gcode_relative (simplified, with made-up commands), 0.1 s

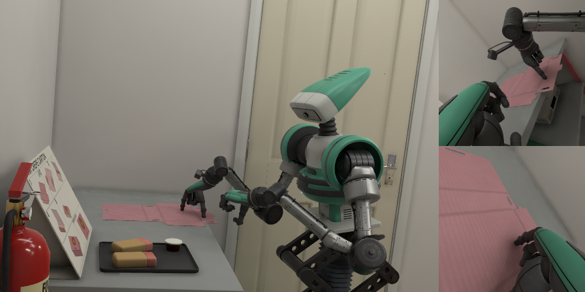R 494 -192 12, 0 0 -100, 61 -79 0, 68, tips 15 -9 123, 15 103 124, 6 43 73, -9 40 64, -21 39 58. L 422 63 67, 28 -39 -88, -53 70 -48, 28, tips 16 -17 107, 16 -77 107, 6 -44 75, -10 -40 66, -21 -39 60. Base. Camera 871 1698 498, -23 -97 -11, -97 22 10

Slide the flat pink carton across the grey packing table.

T1 G91 G1 X-8.6 Y14.9 Z-0.2 A0.0 B0.0 C0.0 S71.0
T2 G91 G1 X-2.5 Y0.2 Z-3.6 A-0.8 B-1.0 C-1.7 S27.9
